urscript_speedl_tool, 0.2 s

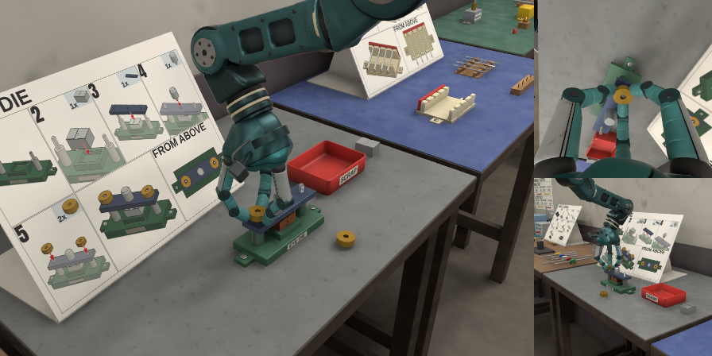R -13 473 687, -1 100 0, -71 -1 70, 22, tips 0 -20 151, 17 10 151, -16 9 150. Base. Camera 549, 0 52 86, 100 0 0

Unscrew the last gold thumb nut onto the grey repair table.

speedl(in_tool([0.002, 0.000, 0.004, 0.00, 0.01, -1.93]), a=5)
rq_move(218)
set_thumb([0.000, 0.000, 0.000])
set_index([0.000, 0.000, 0.000])
set_middle([0.000, 0.000, 0.000])
set_base([0.000, 0.000, 0.00])
